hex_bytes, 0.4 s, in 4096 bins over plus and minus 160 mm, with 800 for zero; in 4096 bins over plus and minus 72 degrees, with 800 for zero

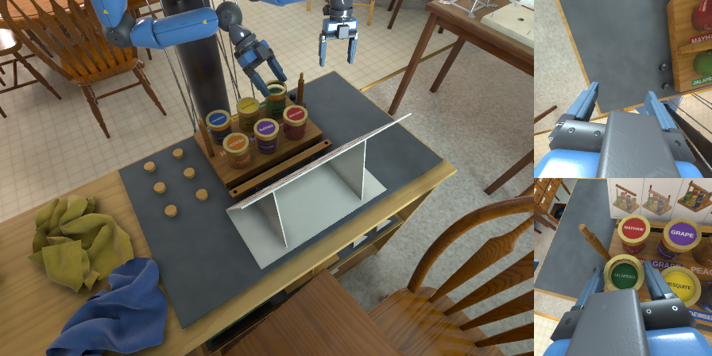R 1 575 712, 55 71 -44, -62 0 -78, 71. L 206 582 834, 3 97 -26, -99 -1 -12, 84. Base. Camera 723, -3 84 55, 100 4 0

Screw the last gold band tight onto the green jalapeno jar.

7D17EF8308018037FB5918008008008008008001AB800800800
